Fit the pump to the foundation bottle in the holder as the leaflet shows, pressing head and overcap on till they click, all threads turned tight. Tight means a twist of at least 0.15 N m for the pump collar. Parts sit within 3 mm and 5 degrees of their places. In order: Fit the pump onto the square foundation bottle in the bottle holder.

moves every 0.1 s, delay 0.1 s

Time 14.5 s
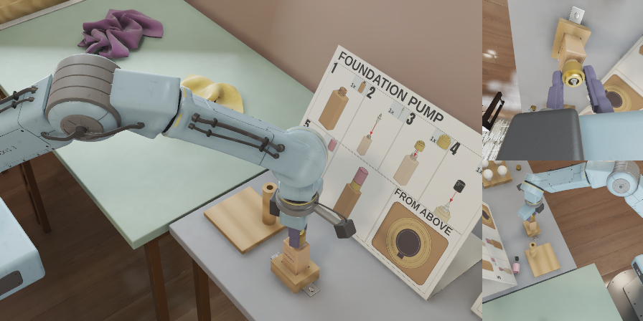C543 R519724437500600500540500592028e445638431

hold
R500502500
R500503500500502500500
R499503501500513500500
R497501502500525500500
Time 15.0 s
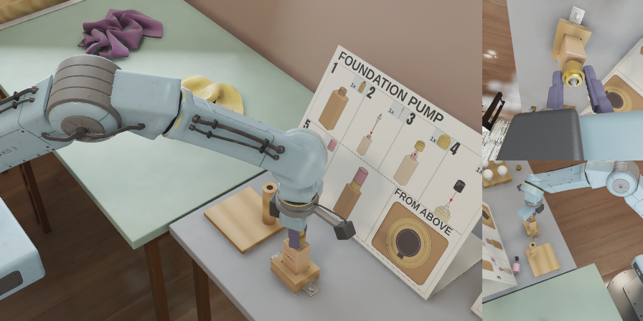C543 R519725437500600500541500591028e445639431

R496501503500539500500
R496502505501549500500e499494518
R497502506501553500500
R498502506500553500500
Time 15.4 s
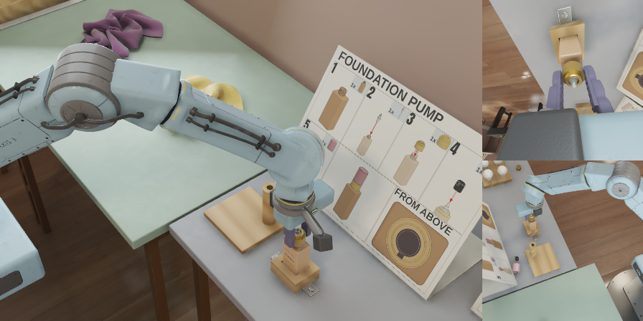C543 R518725438500600500583500555028e445636436

R499502506500553500500
R500502507500554500500
R501502506500554500500
R502502506500553500500
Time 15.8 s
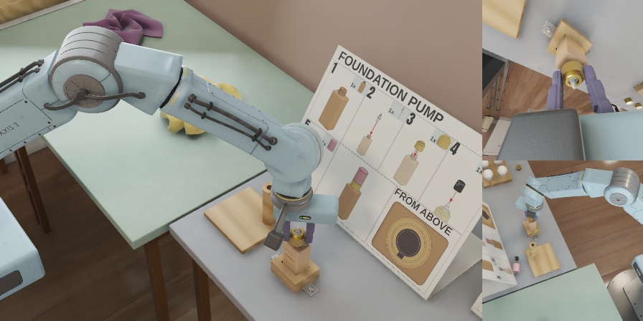C543 R517725441500600499597500477028e445635445

R504502505500553500500
R505502505500553501500
R506502503501554501500
R506503502501554500500
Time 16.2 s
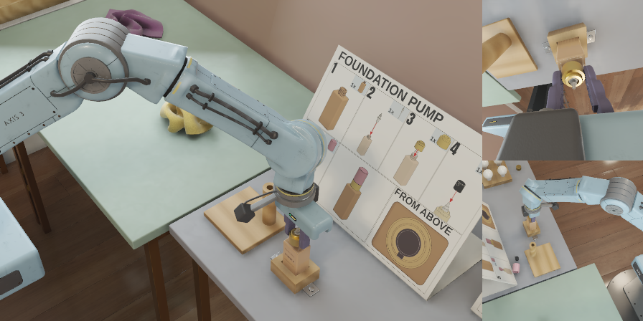C543 R519725443500600499550500414028e446637453

R506503501500553500500
R506503500500553501500
R506503498501553501500
R506503497501553500500e506515516
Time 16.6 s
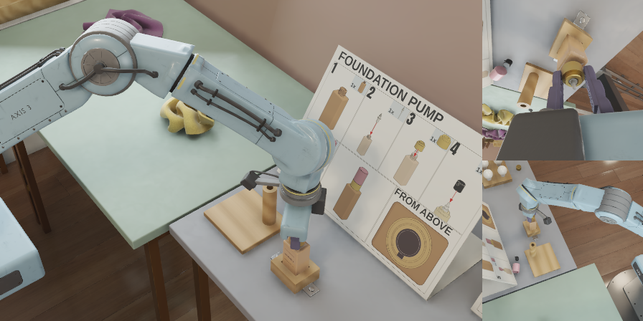C543 R521725443500600499471499404028e448641460

R505503496501554500500
R504503495500554501500
R503504494501554501500
R502504494500554500500
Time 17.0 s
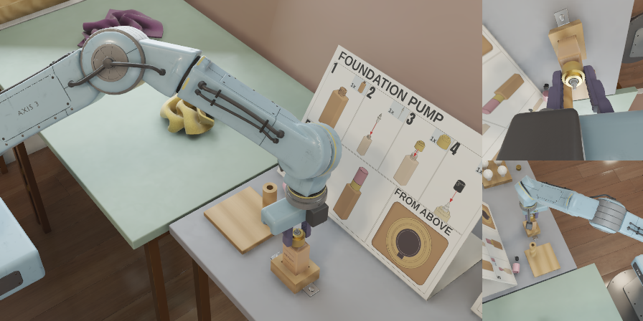C543 R523725442500600500410500456028e450647466

R500504494500553500500
R499504494501553500500
R498504494501553500500
R497504494500554501500
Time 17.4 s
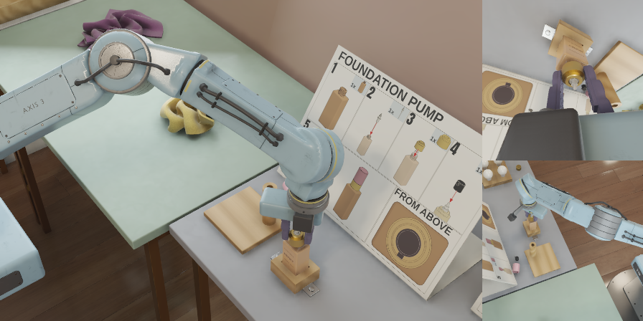C543 R524725439500600500406500535028e452652471

R496504495500554501500
R494504496500554500500
R494504497500554500500e501516518
R494504499500553501500e502519518
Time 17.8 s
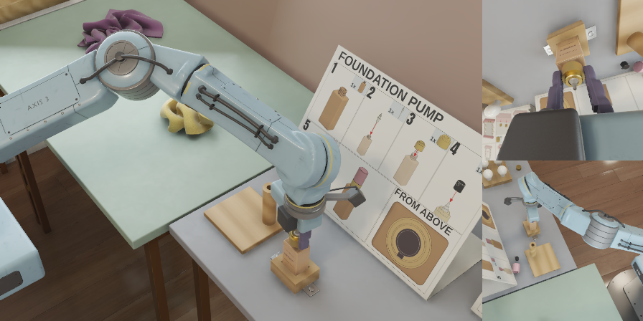C543 R522725437500600500463500593028e452656476

R493505500500553501500
R493505501500552500500
R495505502500542500500
R497504502500530501500
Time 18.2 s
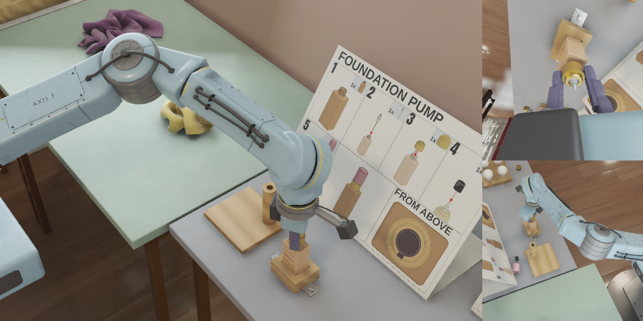C543 R519725437501600500541500591028e453663483

R498504501500516501500
hold
hold
R500504500500500501510
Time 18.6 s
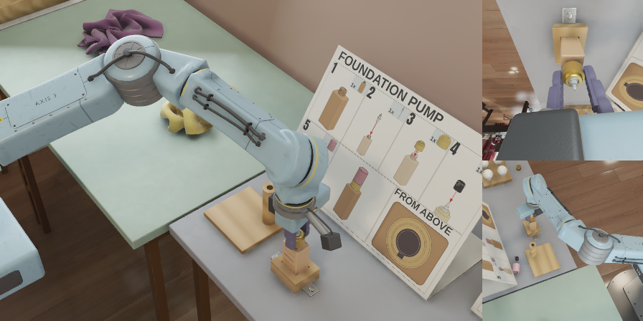C543 R518725437501600500565499576028e452666485

hold
hold
hold
R500500500500498500500
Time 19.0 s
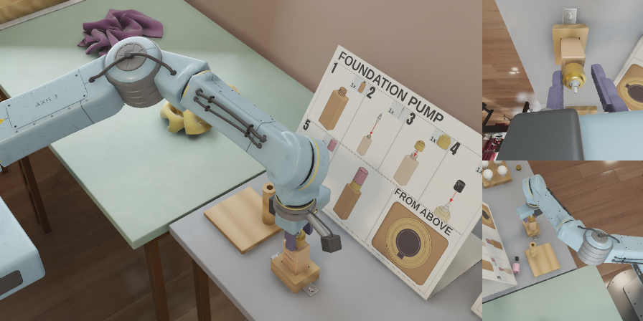C543 R518726437500600500566500576038e453666485

R501500498500487500500
R502499496499474500500
R504499496499460499500
R506500498500450499500
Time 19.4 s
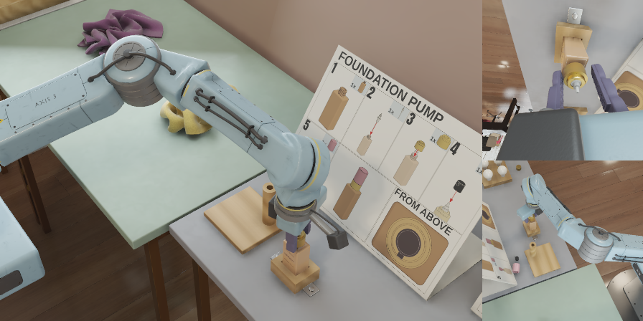C543 R519726436500600499549501587038e453664483

R508499498500447500500
R509499500500446500500e501490483
R508499503500445500500
R507500505500446500500
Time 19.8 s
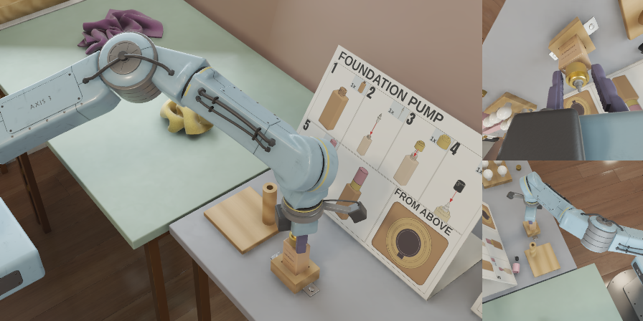C543 R522726436501600500471500596038e453658476

R506499506500447500500
R505499507500446500500
R503500508500446499500
R501500508500446499500
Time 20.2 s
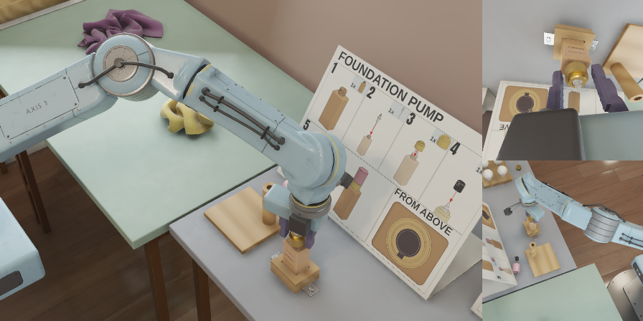C543 R525726438500600500410500543038e452653470

R499500509499446500500
R498500508499446500500
R496500508500445500500
R495499506500446500500
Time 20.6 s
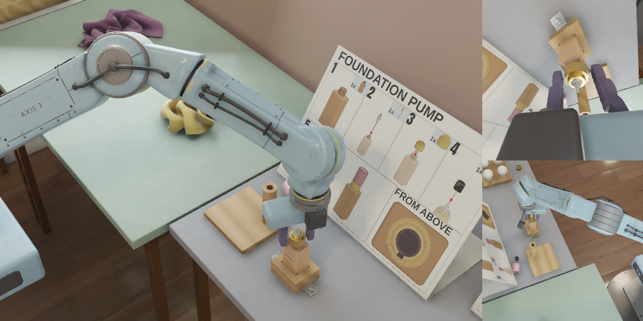C543 R525726442500600500407500463038e451648466

R494499506499446500500e495488493
R492500504499446500500e494488493
R492500503500445500500
R492500500500446500500
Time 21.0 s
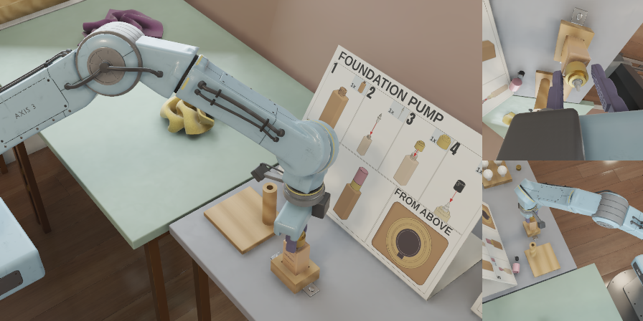C543 R522726444499600500466499406038e448643462

R492499499500447499500
R491500498500446500500
R493499495499445500500
R495500494499445499500
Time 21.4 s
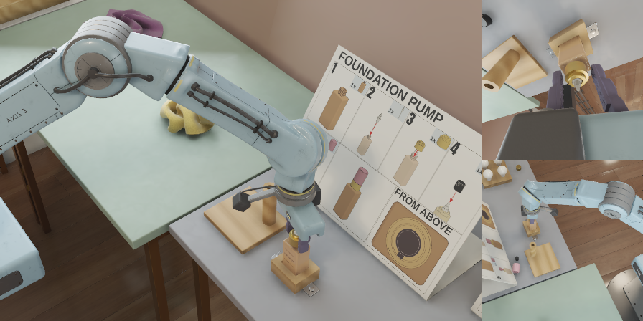C543 R518726444499600500546500411038e446637454

R495499493500445500500
R497500492500447500500
R499500491500446500500
R500500491500445500500
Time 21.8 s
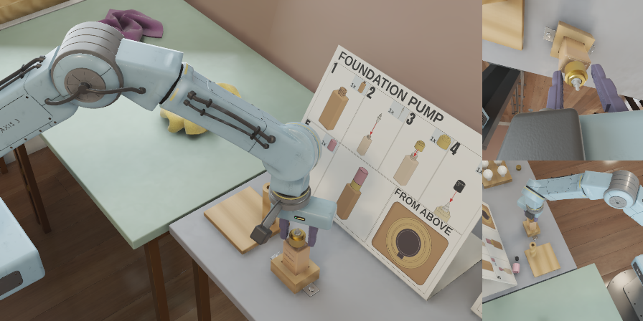C543 R516726441500600499597500475038e444635445

R502500492500446500500
R503500493499446500500
R505500494500448499500
R507500496500449500500
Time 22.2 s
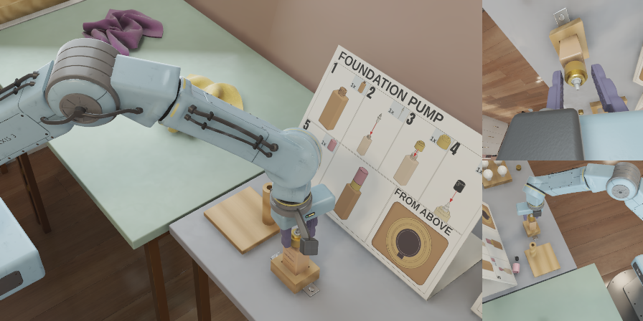C543 R517726437500600499583501555038e444636436

R506500497500457500500
R505500501500469500462e502508485
R503500500500483500500e501507487
R501500499500495500500
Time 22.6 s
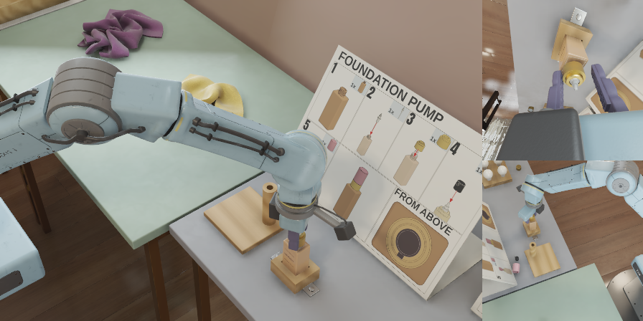C543 R519726437500600500533500594038e445640429

R500500501
hold
hold
hold
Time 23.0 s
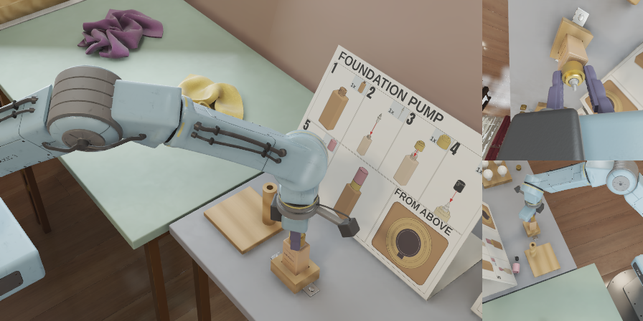C543 R520726437500600500529500596028e445640428

hold
R499500501500512500500
R497501502500526500500
R496501503500538500500
R496501504501547500500
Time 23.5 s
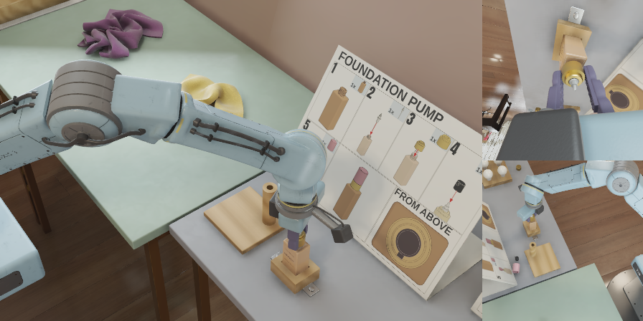C543 R519726437500600499553501585028e445639429

R496501505501550500500
R497501506501552499500
R498501506501551499500
R500501506501551500500
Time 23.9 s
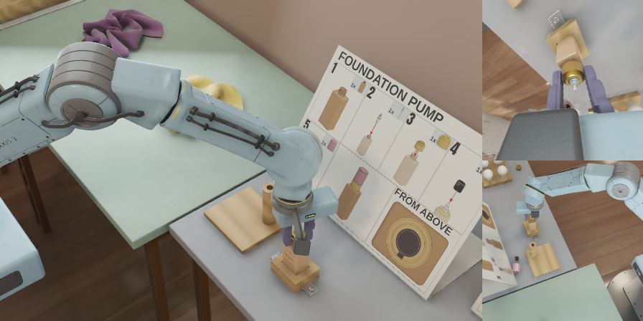C543 R517726439500600499597500523028e445637436

R501501506500551500500
R502501506500551500500
R503502506500551500500
R504502505500551500500
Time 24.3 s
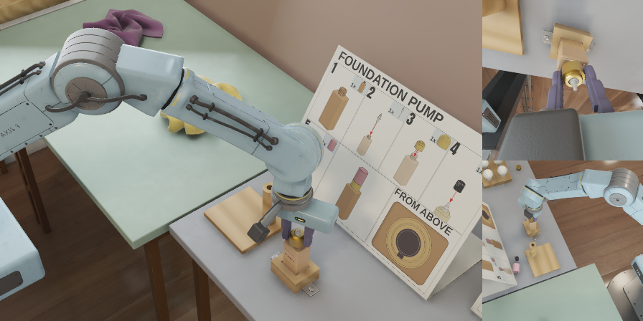C543 R517726442500600500585500448028e445636444

R505502504500552500500
R505502503500552500500
R506502502500552500500
R506502501501552500500
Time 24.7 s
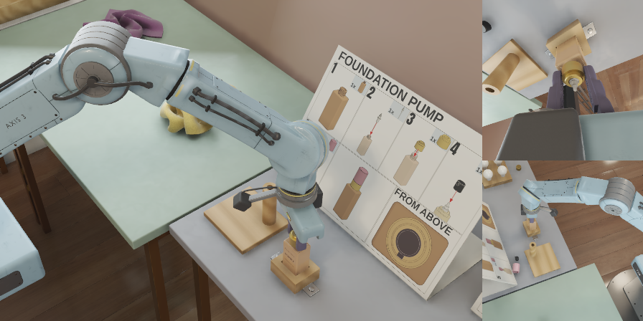C543 R519726443500600499522499403028e446638452

R506502499501552500500
R506502498501552501500
R506502497501551501500
R505503496501551500500
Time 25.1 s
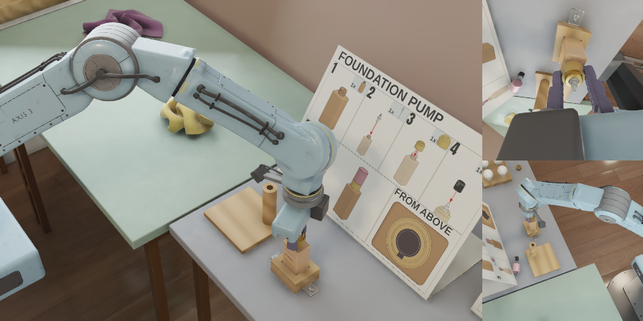C543 R522726443500600500445500416028e448642458

R504503495500551500500
R503503495500552500500
R502503494501552500500
R501503493501552500500
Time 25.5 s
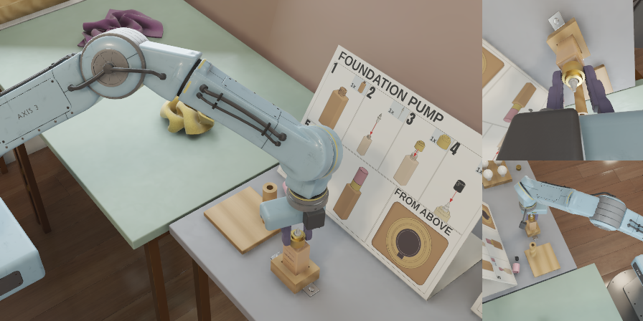C543 R524726441500600500402500479028e450646463

R500503493501552501500
R498503494500552500500
R497503494500552500500
R496504495500553500500
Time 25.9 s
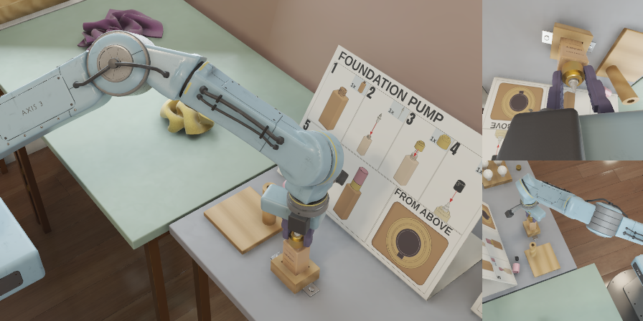C543 R524726438500600500417500556028e451650468

R495504495500551501500
R494504496500552500500
R493504498500552500500
R493504499500550501500
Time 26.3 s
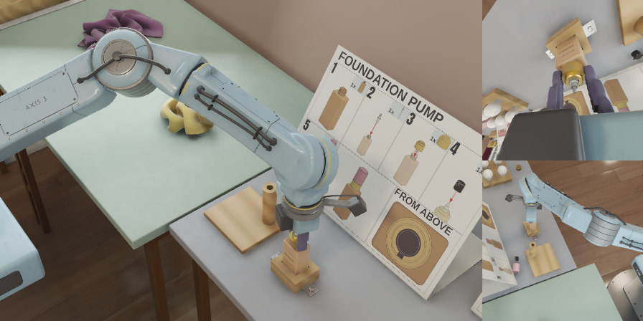C543 R522726437501600500481500598028e452654474

R494504500501541501500
R496504500501529501500
R498503500500516501500
hold
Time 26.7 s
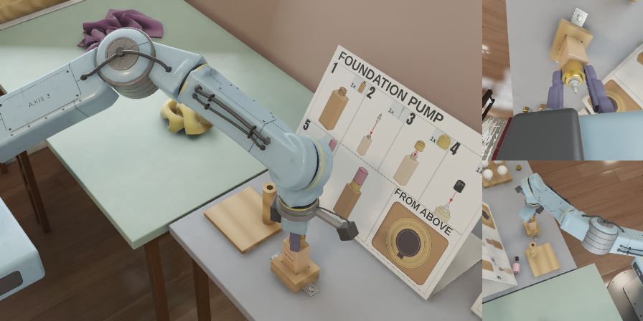C543 R520726437501600500535500594028e452658479

R499503500
hold
R499503500500501500500
R498503500500506500500
R497503500500512501500
